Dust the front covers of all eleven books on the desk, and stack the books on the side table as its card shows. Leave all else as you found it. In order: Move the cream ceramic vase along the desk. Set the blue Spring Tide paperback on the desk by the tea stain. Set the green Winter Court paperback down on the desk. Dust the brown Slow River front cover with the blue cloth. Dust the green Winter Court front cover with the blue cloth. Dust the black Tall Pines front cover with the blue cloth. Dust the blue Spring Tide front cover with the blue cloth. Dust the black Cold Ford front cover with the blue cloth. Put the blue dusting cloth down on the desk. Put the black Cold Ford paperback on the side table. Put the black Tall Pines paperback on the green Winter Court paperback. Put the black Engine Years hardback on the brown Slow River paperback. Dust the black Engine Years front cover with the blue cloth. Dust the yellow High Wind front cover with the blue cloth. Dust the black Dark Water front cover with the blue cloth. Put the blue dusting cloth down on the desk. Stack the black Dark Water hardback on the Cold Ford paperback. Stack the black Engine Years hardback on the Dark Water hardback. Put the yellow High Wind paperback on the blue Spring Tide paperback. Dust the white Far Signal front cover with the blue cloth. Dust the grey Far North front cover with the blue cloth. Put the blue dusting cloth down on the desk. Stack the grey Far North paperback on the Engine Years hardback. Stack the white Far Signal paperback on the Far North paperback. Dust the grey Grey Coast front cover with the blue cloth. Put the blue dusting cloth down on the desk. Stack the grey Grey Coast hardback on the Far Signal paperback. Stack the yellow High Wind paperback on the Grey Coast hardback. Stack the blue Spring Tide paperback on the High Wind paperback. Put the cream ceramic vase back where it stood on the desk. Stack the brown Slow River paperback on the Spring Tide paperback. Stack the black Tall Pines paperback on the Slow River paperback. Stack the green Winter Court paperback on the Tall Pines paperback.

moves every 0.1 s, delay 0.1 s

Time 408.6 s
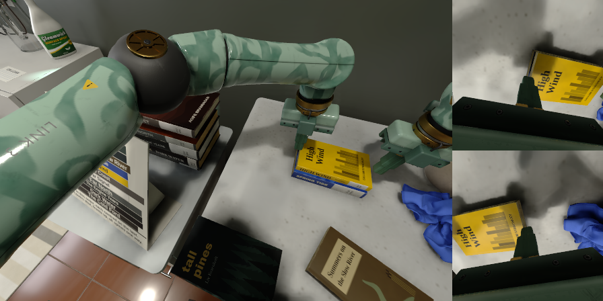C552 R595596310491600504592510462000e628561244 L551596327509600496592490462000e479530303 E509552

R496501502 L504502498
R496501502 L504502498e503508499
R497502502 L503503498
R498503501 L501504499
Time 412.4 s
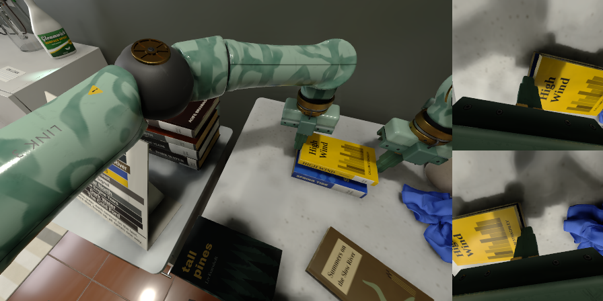C552 R595596310493600503592507462000e628560246 L551596327507600497592493462000e479532302 E509552

B498504510
B497505513
B496506515
B496507515
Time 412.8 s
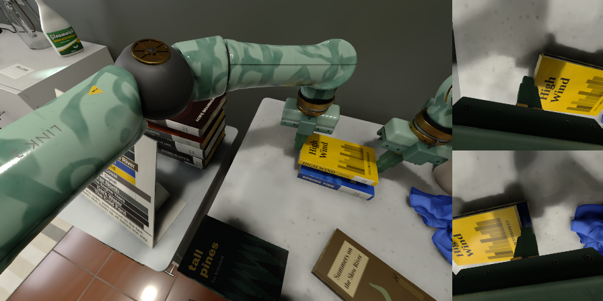C552 R595596310493600503592507462000e628560245 L551596327507600497592493462000e480532302 E509552

B497506515
B497505513
B498504509
hold
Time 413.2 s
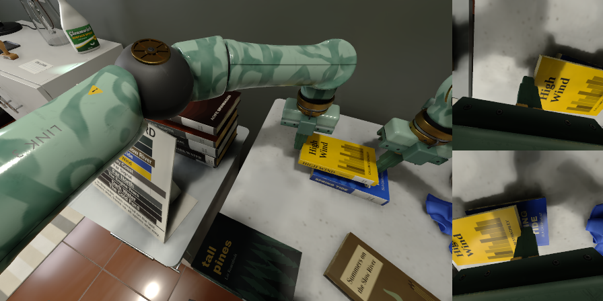C552 R595596310493600503592507462000e628560245 L551596327507600497592492462000e480532302 E509552

hold
hold
hold
hold
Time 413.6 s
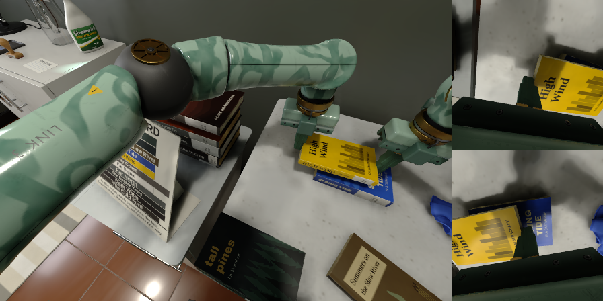C552 R595596310493600503592507462000e628560246 L551596327507600497592493462000e479532302 E509552

R487493503 L501493497
R480485505501500503500 L493485500
R468474510 L482474505
R460466513 L473465508
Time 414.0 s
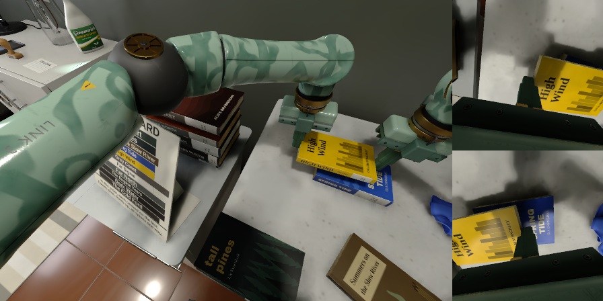C552 R593593311493600503592508462000e627558248 L548594328507600498592493462000e477530304 E509552

R455461515501500503500 L468460510498501497500
R453460515501501502500 L466460511
R451462516 L464463512498501498500
R448467518e470479538 L461467514
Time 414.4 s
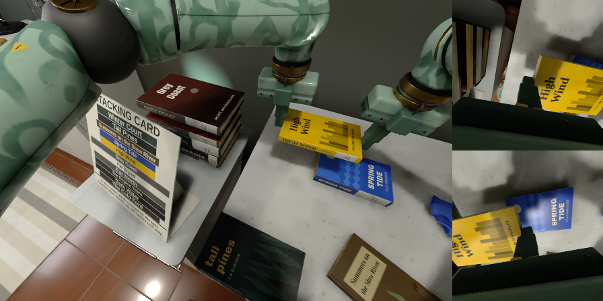C552 R576577318493600503592507461000e620546265 L532577336508600498592492461000e458519309 E509552

R445475520501501503500e465485537 L457475516498502498500
R442482521e461489536 L455483517
R440490522e457493534 L453491518
R440495522501501502500e453497531 L452495519498501498500
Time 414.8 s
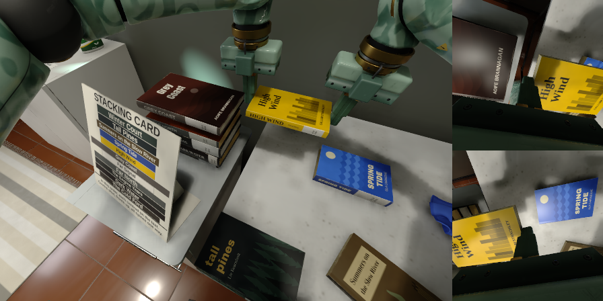C552 R558569326493600503591508459000e609540276 L514569343508600498591492460000e446516310 E509552

R439497522e450499527 L452497519498502498500
R439497521502501503500e448499524 L452498518
R440497522e446499520 L452499519499502498500
R440497522502501502500e441499517 L453499519
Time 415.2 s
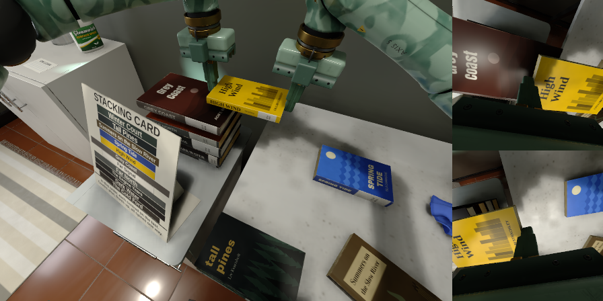C552 R536568335493600502590507458000e589538288 L492568353508600497591492459000e431518310 E509552

R440497522502501502500 L453499520
R440498522 L454499519499502498500
R446499520503501503500 L459500516
R453502516 L467503513
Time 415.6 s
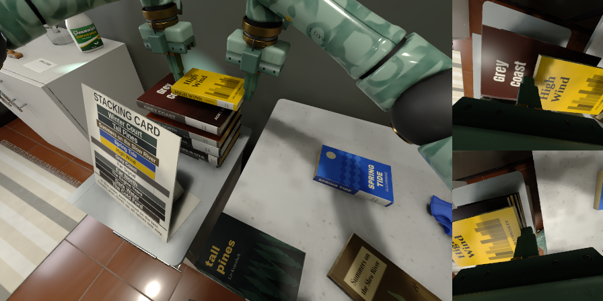C552 R513568345493600502590507457000e564536294 L470568364508600496590492457000e421520309 E509552

R468509509 L482509508
R482513504 L495513502500501499500
R491510502 L504510499
L506503497
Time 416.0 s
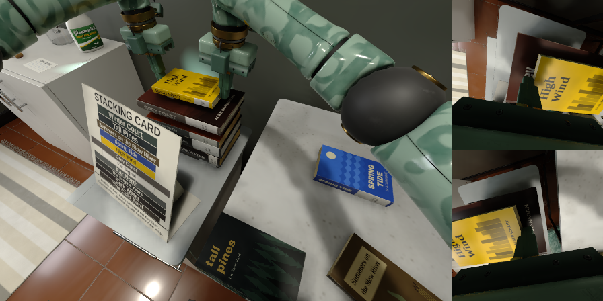C552 R502572349493600503590508456000e549535293 L459572369507600496590492457000e417524308 E509552

R493498499
hold
hold
hold
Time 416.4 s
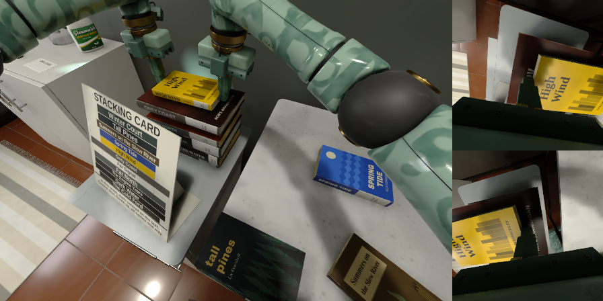C552 R501573350493600504590508456000e549536293 L458573369507600497590493457000e417524308 E509552

R494500499 L507500497
R494502499 L507502496
R494504500 L508504496
R494504500 L508504497
R494504499 L508504497
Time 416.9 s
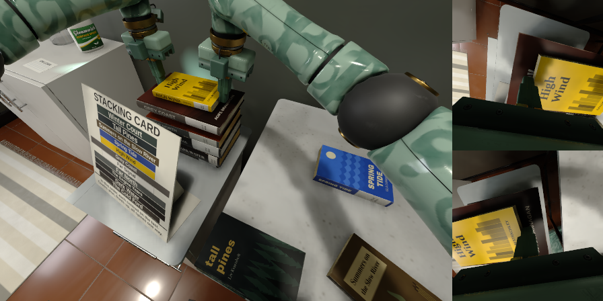C552 R501574350493600504589508456000e549537293 L458575369507600497590493457000e416525308 E509552

R494503499 L508504496
R500498499500500500500 L500499499500500500500
hold
hold
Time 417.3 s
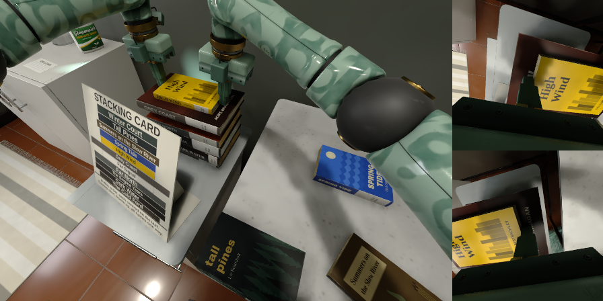C552 R501576350494600504590507456000e549538293 L458576369507600497590493457000e417526309 E509552

hold
hold
hold
R502499498 L498499500
R505499497 L495499501
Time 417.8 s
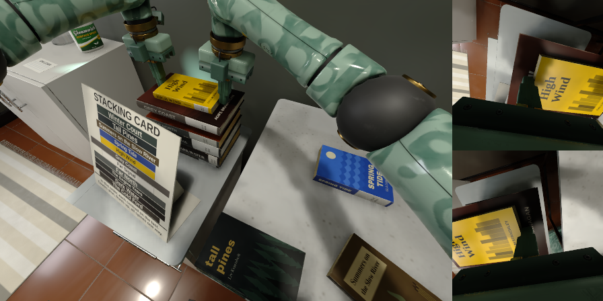C552 R502575350493600503590508456000e549538293 L458576369506600497590493457000e417526308 E509552

R509499496 L491499503
R509499495 L490499503
R507500496 L494499502
hold
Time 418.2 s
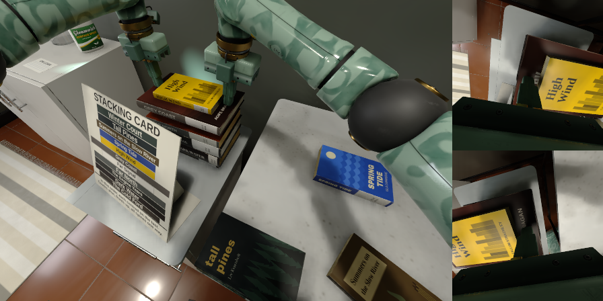C552 R505575348493600504590508456000e554539293 L455576370507600497590493457000e416526308 E509552

hold
hold
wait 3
L501498499
hold
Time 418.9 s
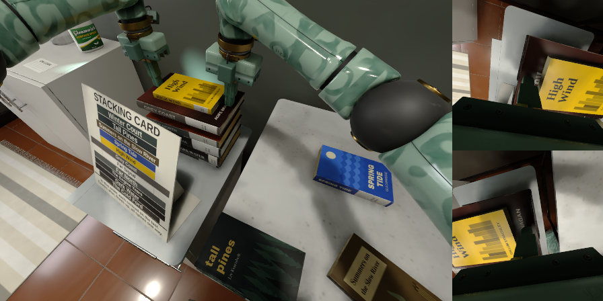C552 R505575348493600504590508456000e555539294 L455576371507600497590493457000e416526308 E509552

L500499499
hold
hold
R500495499 L500495499
R500490499 L500490499
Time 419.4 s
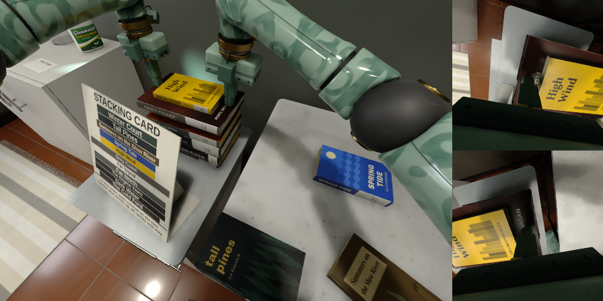C552 R505575348493600504590508456000e555539294 L455575371507600497590493457000e416526308 E509552

R501483499 L499482499
R501478499 L499478500
R501480499 L499481500
R501486499 L500487499
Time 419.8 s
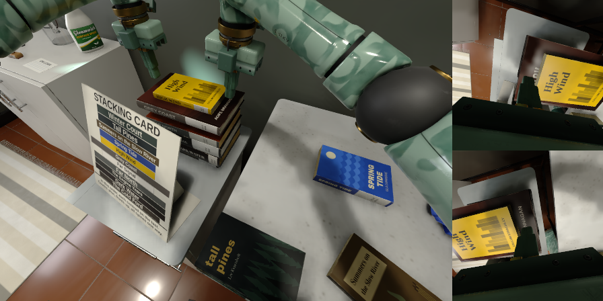C552 R505568348493600504590508456000e554535294 L455568371507600497590493457000e417523308 E509552

L500493499
R500497499
R500499499
hold
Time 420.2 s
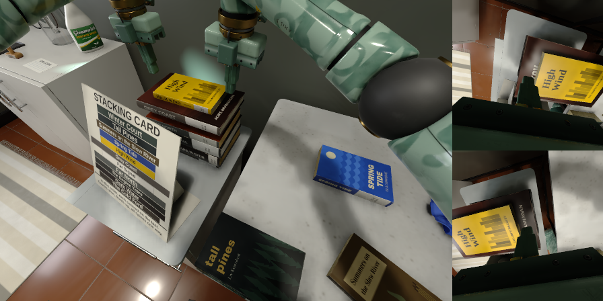C552 R505566348493600504590508456000e554533293 L454566371507600497590493457000e418521308 E509552

hold
Le501493499
Le501487497
Le503483497
Le503484496
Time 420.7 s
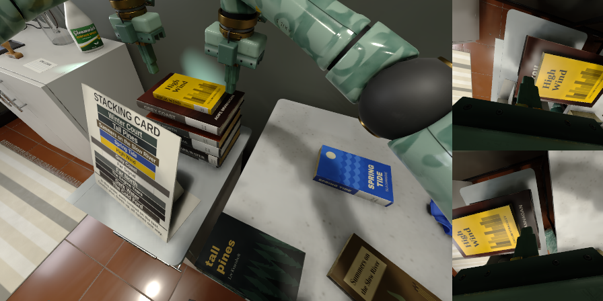C552 R506566348493600504590508456000e554533293 L454566371507600497590493457000e418519308 E509552

Le505485498
Le505486497
L500499500
Le504493499
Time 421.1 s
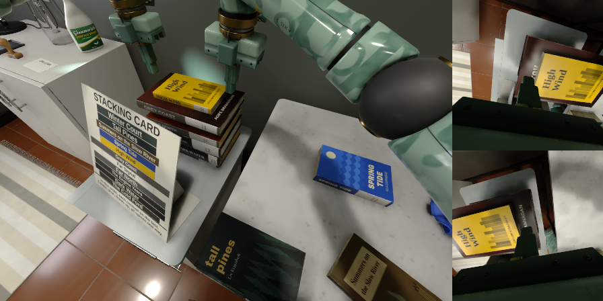C552 R506566348493600504590508456000e554533293 L454566371506600497590493457000e420512306 E509552

hold
hold
hold
R507497495 L507497495e498503501
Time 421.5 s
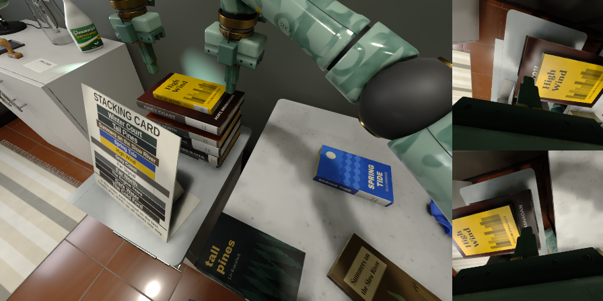C552 R505566348493600504590508456000e554533293 L454566371506600497590493457000e421511306 E509552

R515495492 L516495492e499503501
R529493486500500501500 L529492486500500499500e500502501
R539490481 L540488481e504502502
R547489477500500501500 L546487478499500499500e511498502
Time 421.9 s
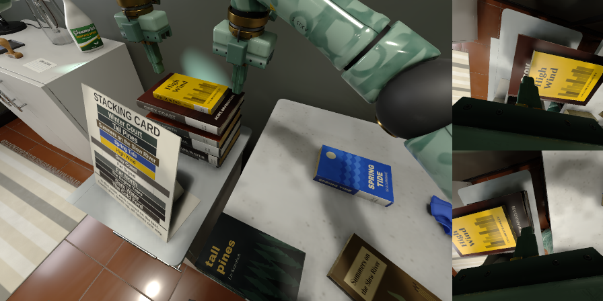C552 R512564345492600504590509456000e563533293 L461564368507600497590492457000e421511306 E509552

R548489476 L549488478499500498500e516492501
R549490476499500501500 L550490477499500498500e521488501
R549492476499500502500 L550492476499500498500
R550495476 L550494476
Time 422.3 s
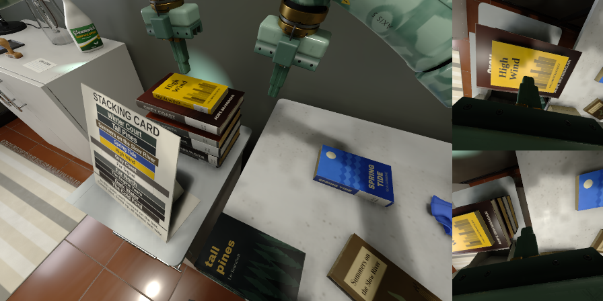C552 R531559336491599506589511456000e586533289 L481559358509600496590490457000e427508306 E509552

R550498476499500501500e546504475 L551497477499500498500
R549499476499500501500e542506473 L550498477499501498500e527503504
R549500476500500501500e542502469 L550500477499501498500
R549504477500500501500e541501465 L549505477499500498500
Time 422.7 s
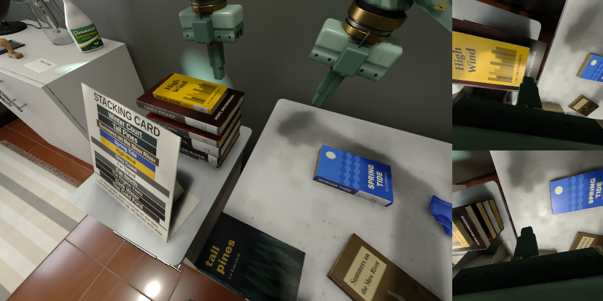C552 R552558326488599506589513456000e606535279 L502558349511599495589488457000e438507307 E509552

R548510477 L548510477e530507501
R544519478499500501500 L545518479500500498500e527515503
R541527480499500501500 L542527481e527521504
R537534483500500501500 L537535483499500498500e525522503
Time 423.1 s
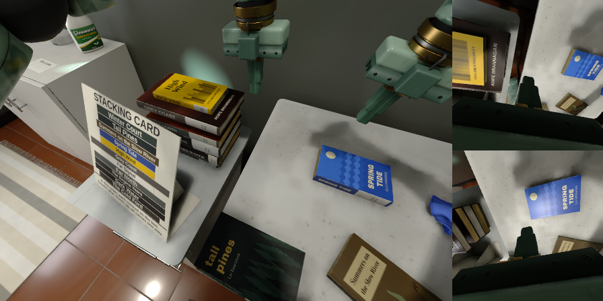C552 R571563316487599507589515456000e622538263 L522563339513599494589486457000e450511308 E509552

R533538485500499501500 L534539484
R531540485500499501500 L531541485
R530541485500500501500 L531542486
R530540486 L530541487500500499500
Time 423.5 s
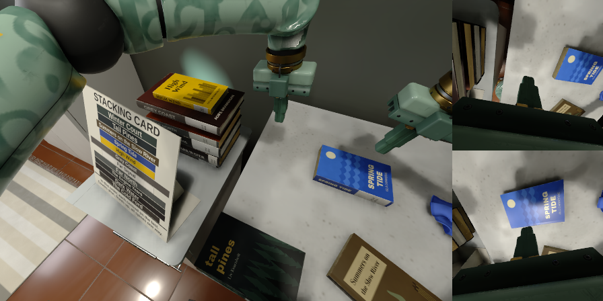C552 R586578309485599507589516457000e630549248 L537579332514599493589484457000e461520308 E509552

R528537487501500501500 L528538487500500498500
R521528489 L521530490
R514518493 L514519494
R506508496 L506509497
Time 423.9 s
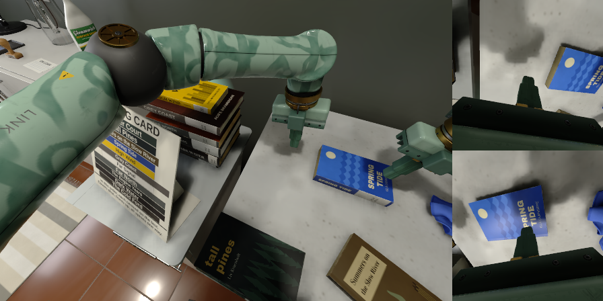C552 R597594304484598508588518457000e633554235 L548594326515598492589483457000e471530306 E509552

hold
hold
hold
R500500500
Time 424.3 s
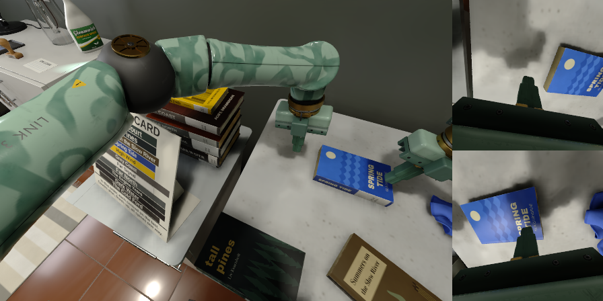C552 R599596303484598508588518457000e634554233 L550596326516598492589482457000e473532306 E509552

hold
B500496500
B501486500
B502474500
B502470500
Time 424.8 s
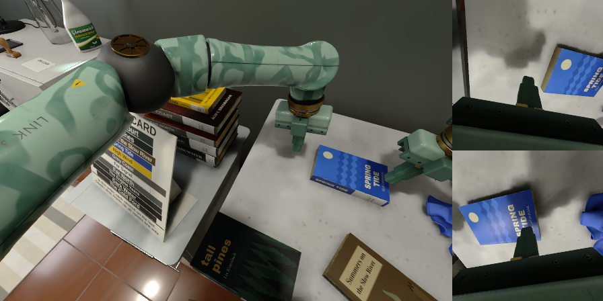C552 R599596303484598508589517457000e633554233 L550596326516598492589482457000e472532306 E509552

B501476500
B501488500
hold
hold
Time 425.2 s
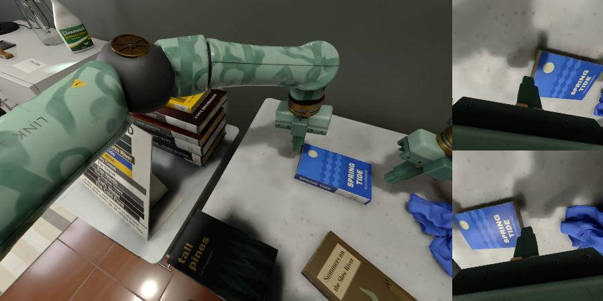C552 R599596303484598508588518457000e634554233 L550596326516598492589483457000e473532306 E509552

hold
hold
hold
hold
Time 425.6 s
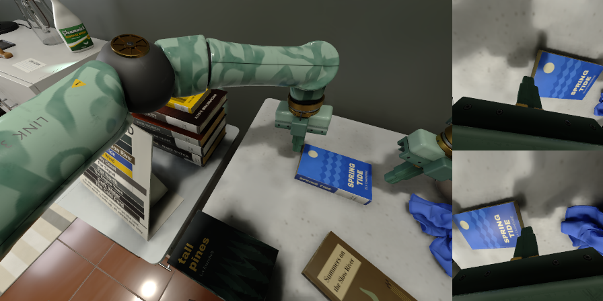C552 R599596303484598508588518457000e634554233 L550596326516598492589482457000e473532306 E509552

hold
R500500499 L500500499
R500506499 L500506499
R500513499 L501514499
R500520499 L501521500
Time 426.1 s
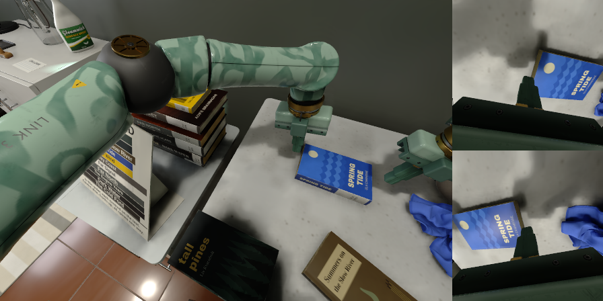C552 R599597303484598508588518457000e634554233 L550597326516598492589482457000e473532306 E509552

R499522499 L501523500
R497519500 L502519498
R495514501 L504514498
R493507502 L506507497
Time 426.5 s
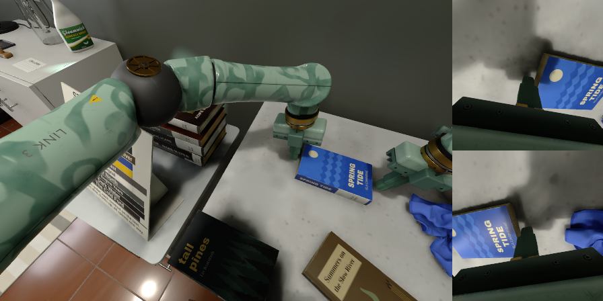C552 R599606303484598507588518457000e633557232 L551606325516598492589482457000e475538305 E509552

R492502503 L508502495
R491499504 L509499495
R491499503 L508499495
R491499503 L508500495
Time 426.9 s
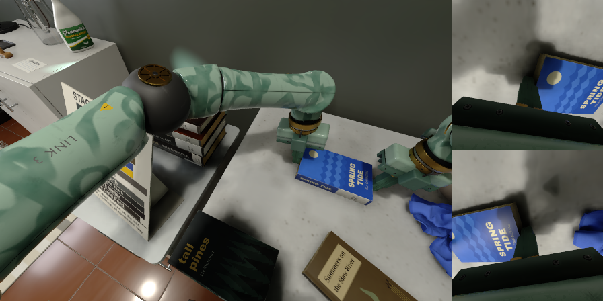C552 R596608304485599507589517457000e632559234 L553608325515599493589483457000e478540304 E509552

hold
hold
hold
R492493502 L507493494
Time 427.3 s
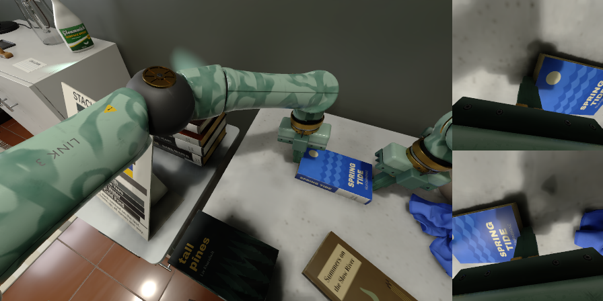C552 R596608305487599507589515456000e632559235 L553608325514599493589485457000e479540303 E509552

R492486502 L506486495
R487479505 L501479498
R480476509 L493476501
R469475517 L482475510
